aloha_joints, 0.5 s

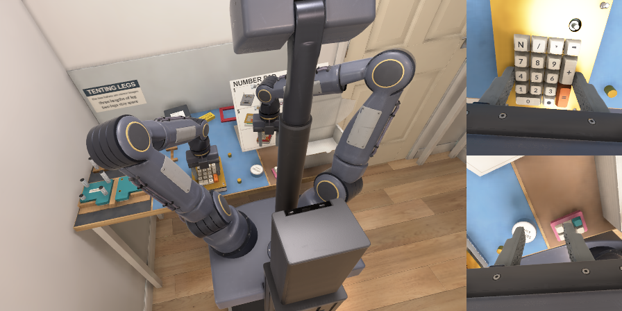R joints -26 12 15 113 -19 70 66, 310 -60 973, 0 0 -100, -27 -96 0, 50. L joints 4 0 19 132 -24 56 29, 285 191 900, 0 0 -100, 0 -100 0, 75. Torso joints 429. Base. Camera -325 138 1590, 70 -6 -71, -19 -98 -10
[0.074, -0.008, 0.336, 2.302, -0.411, 0.982, 0.513, 0.68, -0.460, 0.203, 0.267, 1.976, -0.338, 1.226, 1.154, 0.45, 0.429, 0.000, 0.000, 0.000]

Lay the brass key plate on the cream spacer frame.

[0.076, -0.008, 0.334, 2.309, -0.416, 0.970, 0.513, 0.56, -0.460, 0.203, 0.267, 1.976, -0.338, 1.226, 1.154, 0.45, 0.429, 0.000, 0.000, 0.000]
